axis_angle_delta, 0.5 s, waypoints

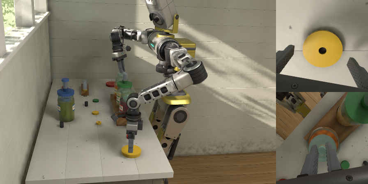R 262 -138 219, -21 14 -97, 56 83 0, 17. L 293 475 52, 0 0 -100, -24 -97 0, 110. Base. Camera 518 1670 750, -19 -92 -34, -98 18 5

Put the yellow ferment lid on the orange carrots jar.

right position: 0.0 0.1 -4.5; rotation: 0.06 1.00 0.06 0.1; gripper: 0.0
left position: 0.0 -0.2 -3.6; rotation: 0.10 -0.18 -0.98 0.1; gripper: 11.0
base: 0.0 0.0 0.0
